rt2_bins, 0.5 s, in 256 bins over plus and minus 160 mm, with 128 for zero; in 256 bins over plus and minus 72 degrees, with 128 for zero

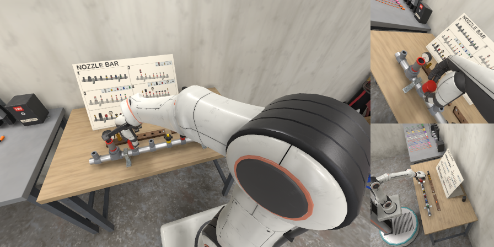R 524 249 126, 0 -1 -100, 90 44 0, 43, tips 21 34 176, 34 99 178, 9 99 177, -14 58 94, -30 55 84. Base. Camera 20 134 680, 69 -20 -70, -28 -96 0

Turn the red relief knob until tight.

0 128 127 128 127 128 163 174 128 128 128 128 128 128 128 128 128 128 128 128 128 128 128 128 128 128
